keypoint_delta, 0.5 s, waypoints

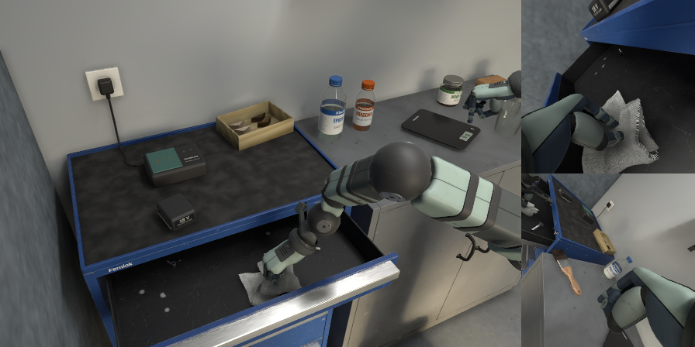R 535 525 906, -16 98 9, -86 -18 47, 0, tips 18 37 68, 15 40 105, 5 36 62, -8 34 56. L 31 778 620, -5 99 13, 91 -1 42, 2, tips 13 -24 105, 16 -41 105, 6 -36 60, -8 -34 54. Camera 806, 0 61 79, 100 0 0

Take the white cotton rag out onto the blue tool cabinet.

R500500501t500501499i500500500m500500500r500500500 L516478508495500495504499498t504466485i504529482m500500496r500500496
